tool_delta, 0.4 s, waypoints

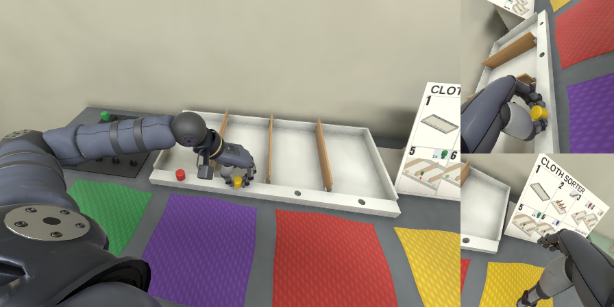R 461 330 195, 0 100 0, 53 0 85, 96, tips 15 -12 123, 21 106 124, 4 106 125, -13 107 122, -28 104 102. L 21 481 358, 1 100 1, -98 1 -21, 17, tips 15 -30 124, 24 -60 125, 6 -63 124, -10 -43 56, -22 -42 51. Base. Head 32 46. Camera 519, 0 72 70, 100 0 0

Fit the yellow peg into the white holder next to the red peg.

R500501500500500500500 L500501500499501500501t500502500i500498500m500498500r500500500l500500500 B500500500 E499500
